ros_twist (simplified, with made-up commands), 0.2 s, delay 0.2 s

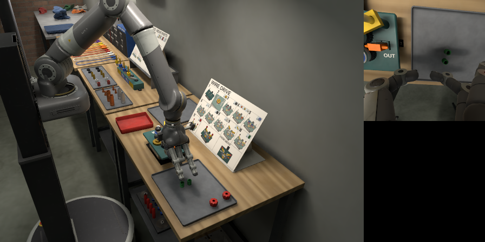R 409 -379 93, 0 -1 -100, 3 -100 1, 24, tips 0 -25 158, 30 124 158, 0 22 160, -30 125 157. Base. Camera -6 -1231 863, 40 75 -52, 89 -47 1

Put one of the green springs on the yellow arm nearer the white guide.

twist: {linear: {x: 0.014, y: -0.119, z: -0.070}, angular: {x: -0.02, y: 0.00, z: 0.85}}
gripper: {position: 0.024}
thumb: {thumb_x: 0.000, thumb_y: 0.000, thumb_z: 0.000}
index: {index_x: 0.000, index_y: 0.000, index_z: 0.000}
middle: {middle_x: 0.000, middle_y: 0.000, middle_z: 0.000}
ring: {ring_x: 0.000, ring_y: 0.000, ring_z: 0.000}
cmd_vel: {linear: {x: 0.000, y: 0.000}, angular: {z: 0.00}}
